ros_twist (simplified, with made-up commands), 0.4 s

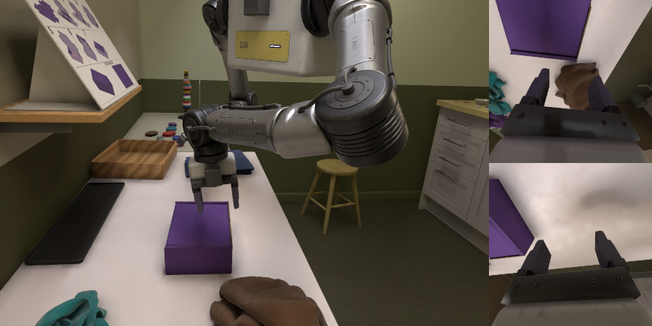R 131 -152 117, 2 2 -100, -56 -83 -3, 76. L 315 147 177, -12 8 -99, -83 54 14, 66. Base. Camera 703 710 507, -60 -73 -33, -78 62 4

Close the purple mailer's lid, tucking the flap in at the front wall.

finished: true
